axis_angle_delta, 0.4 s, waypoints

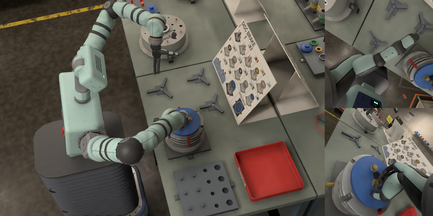R 459 -151 1018, 0 0 -100, 64 76 0, 7, tips 16 25 91, 15 51 91, 5 37 55. L 419 113 1112, -21 -89 -41, 9 -44 89, 71, tips 101 -4 42, 19 -89 104, 4 -85 108. Base. Camera 246 -1159 2545, 8 59 -80, 97 -23 -7

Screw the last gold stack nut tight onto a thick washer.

right position: 0.1 -0.2 0.1; rotation: -0.04 0.10 -0.99 0.8; thumb: 0.0 -0.1 0.0; index: 0.0 0.0 0.0; middle: 0.0 -0.1 0.0
left position: 0.0 0.0 0.0; rotation: 0.99 0.10 0.11 0.1; gripper: 7.1; thumb: 0.0 0.0 0.0; index: 0.0 -0.1 0.0; middle: 0.0 -0.1 -0.1
base: 0.0 0.0 0.0
